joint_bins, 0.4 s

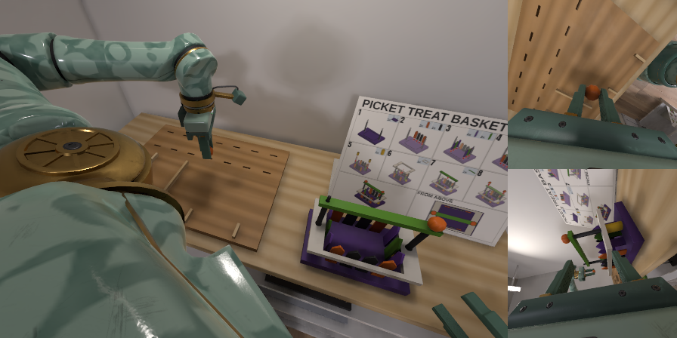R joints 19 39 -38 102 -58 40 -16, 446 -73 930, 32 95 0, -1 0 -100, 70. L joints 80 110 -77 131 -120 102 -46, 265 465 1004, -1 1 -100, -59 -81 0, 26. Torso joints 334. Base. Head 54 47. Camera 115 65 1370, 41 55 -73, 81 -59 0

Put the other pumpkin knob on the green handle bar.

128 128 128 128 128 128 128 162 131 68 150 142 112 165 186 0 128 128 128 128 128 128
